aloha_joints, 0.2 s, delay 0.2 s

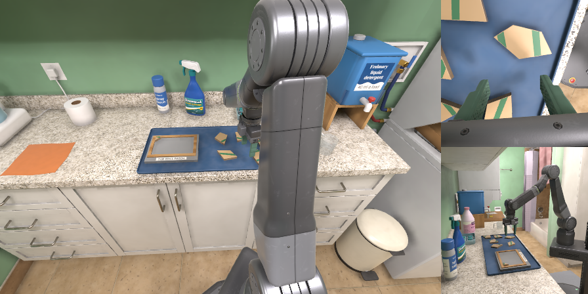R joints -43 32 89 0 59 82, 448 275 941, 0 0 -100, -63 -78 0, 65. Torso joints 418. Camera -99 47 1467, 62 41 -67, 55 -84 0
[-0.754, 0.555, 1.547, -0.002, 1.037, 1.434, 0.59, 0.418]

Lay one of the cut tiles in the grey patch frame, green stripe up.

[-0.685, 0.534, 1.594, 0.001, 1.012, 0.864, 0.59, 0.418]
